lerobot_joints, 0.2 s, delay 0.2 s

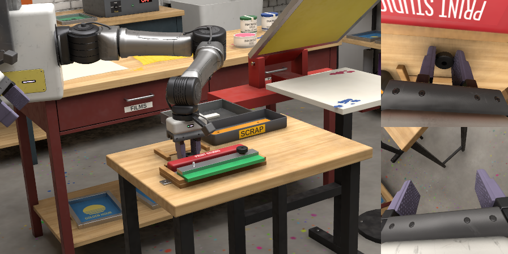R joints 78 20 -62 104 -93 76 2, 492 57 198, 5 63 -77, 98 -19 -9, 94. L joints 78 80 -88 108 -96 81 43, 434 470 15, 1 1 -100, 24 -97 0, 29. Torso joints 261. Camera 1976 240 608, -94 15 -32, 17 98 -6
{"right_j1.pos": 77.6, "right_j2.pos": 20.1, "right_j3.pos": -62.1, "right_j4.pos": 103.6, "right_j5.pos": -92.7, "right_j6.pos": 76.0, "right_j7.pos": 2.4, "right_grip.pos": 100, "left_j1.pos": 78.1, "left_j2.pos": 79.6, "left_j3.pos": -88.2, "left_j4.pos": 108.2, "left_j5.pos": -95.6, "left_j6.pos": 81.2, "left_j7.pos": 42.7, "left_grip.pos": 31, "t1.pos": 260.7}

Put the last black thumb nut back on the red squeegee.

{"right_j1.pos": 77.6, "right_j2.pos": 20.1, "right_j3.pos": -62.1, "right_j4.pos": 103.6, "right_j5.pos": -92.7, "right_j6.pos": 76.0, "right_j7.pos": 2.4, "right_grip.pos": 100, "left_j1.pos": 78.4, "left_j2.pos": 79.7, "left_j3.pos": -87.9, "left_j4.pos": 108.3, "left_j5.pos": -95.4, "left_j6.pos": 81.7, "left_j7.pos": 42.7, "left_grip.pos": 16, "t1.pos": 260.7}
